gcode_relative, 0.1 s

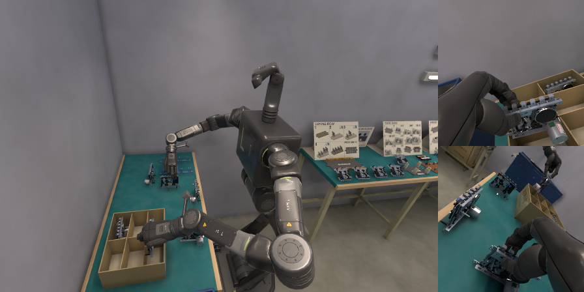R 386 -268 866, 2 26 -97, 5 97 26, 9, tips 15 36 125, 24 60 126, 6 60 125, -10 40 64, -21 39 57. L 486 237 991, 29 -36 -89, -96 -9 -28, 10, tips 15 -33 125, 23 -57 125, 6 -61 126, -10 -43 55, -22 -42 51. Base. Camera 402 788 1686, -22 -84 -50, -98 21 8

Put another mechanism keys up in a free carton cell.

T1 G91 G1 X0.0 Y0.0 Z0.0 A0.0 B0.0 C0.0 S0.0
T1 M100 (index) -0.2 -2.0 -0.5
T1 M100 (middle) 0.1 -1.5 0.5
T1 M100 (ring) 0.0 0.0 -1.3
T1 M100 (little) 0.1 1.0 -1.3
T2 G91 G1 X0.2 Y-0.3 Z-3.3 A-0.9 B0.3 C0.2 S0.0
T2 M100 (thumb) -1.1 0.1 -0.7
